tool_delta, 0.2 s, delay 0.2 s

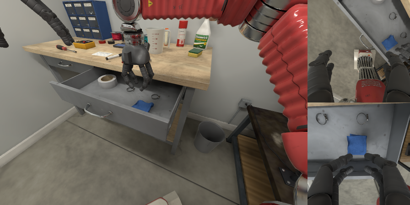R -60 224 368, 0 100 0, 91 0 -41, 28, tips 18 -22 147, 18 22 147, -18 22 147, -18 -22 147. L -306 58 306, 0 100 0, 93 0 36, 126, tips 18 74 147, 18 -74 147, -18 -74 147, -18 74 147. Camera 1130, 0 66 75, 100 0 0

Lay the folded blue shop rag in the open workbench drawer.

R502495509500500501499t500501500i500500500m500500500r500501500 L500500500500500500500
